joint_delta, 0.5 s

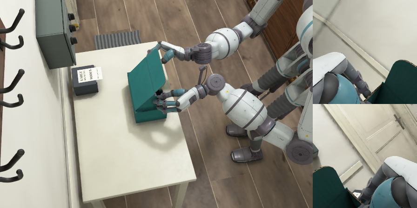R joints 21 14 -37 116 -52 -53 132, 671 -9 154, 82 49 -29, 55 -81 18, 4, tips 24 44 154, 30 71 157, 5 67 153. L joints 17 30 -33 122 -53 -68 145, 641 201 152, 93 -23 -29, -29 -94 -18, 4, tips 23 -45 153, 30 -74 157, 6 -65 153. Torso joints 509. Base. Camera 713 953 1331, -4 -53 -85, -100 6 1

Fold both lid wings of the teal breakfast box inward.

R501501499499502501498526t497487499i500515496m500516501 L500500499499501501498527t499513501i500488497m500482502 B500500500
